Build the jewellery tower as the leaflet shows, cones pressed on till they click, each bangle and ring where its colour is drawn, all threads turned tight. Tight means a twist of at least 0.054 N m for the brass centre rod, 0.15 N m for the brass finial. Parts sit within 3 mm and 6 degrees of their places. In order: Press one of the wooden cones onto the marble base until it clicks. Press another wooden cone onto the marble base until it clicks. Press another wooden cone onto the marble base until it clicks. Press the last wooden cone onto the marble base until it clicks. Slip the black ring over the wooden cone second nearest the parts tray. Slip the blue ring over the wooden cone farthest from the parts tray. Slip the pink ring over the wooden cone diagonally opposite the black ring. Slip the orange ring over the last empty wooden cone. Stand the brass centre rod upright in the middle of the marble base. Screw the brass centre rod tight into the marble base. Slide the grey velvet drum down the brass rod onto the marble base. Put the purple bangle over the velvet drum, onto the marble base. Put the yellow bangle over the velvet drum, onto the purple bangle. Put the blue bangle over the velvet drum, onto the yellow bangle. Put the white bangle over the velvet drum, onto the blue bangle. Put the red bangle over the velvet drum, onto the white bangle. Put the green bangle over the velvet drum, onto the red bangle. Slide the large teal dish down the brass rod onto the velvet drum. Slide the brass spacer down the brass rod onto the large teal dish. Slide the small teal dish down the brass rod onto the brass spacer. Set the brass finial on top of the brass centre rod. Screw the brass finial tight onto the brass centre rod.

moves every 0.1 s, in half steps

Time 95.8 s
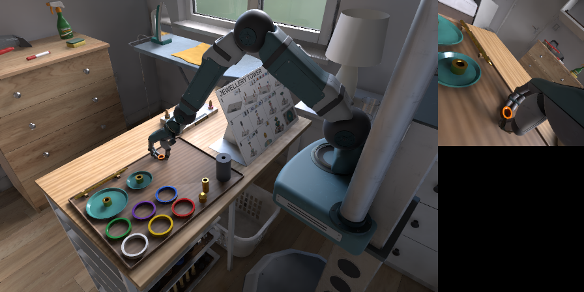C538 R447672457500600500408500539025t515526624i524566626m507567625e525550429

R501502502t500505500i500495500m500495500
Rt500504500m500496500
Rt500503499i500498499m500499499
R498502501t500506498i500497499m500498499
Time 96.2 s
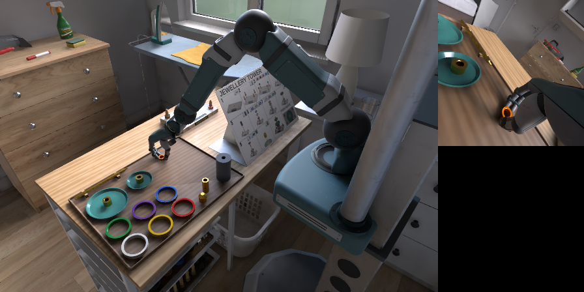C538 R447672457500600500408500539020t515528624i524563625m507564625e525550429

Rt501510497i499496498m499496498
R500498500
R500480500t501509498i499495499
R500460504m500496499
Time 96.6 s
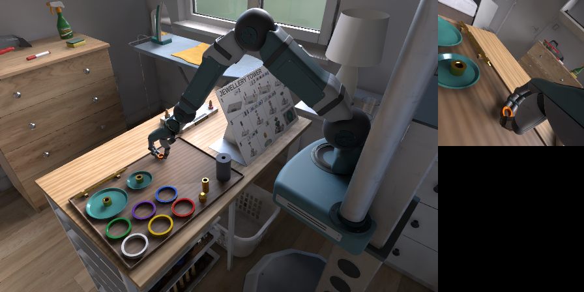C538 R447670457500600500408500539018t515530624i523563625m506563625e525549428

R508440523500506500500
R514430548500510500500
R522432574500514500500
R526444588499516498500
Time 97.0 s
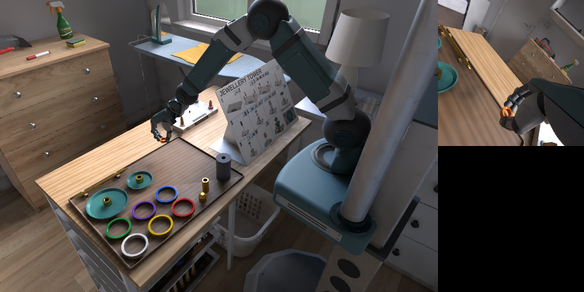C538 R450657468500600500411500546018t515530624i524563625m506563625e532542429

R529458598499518498500
R531466604500520500500
R532476605500520500500
R533484603500518500500
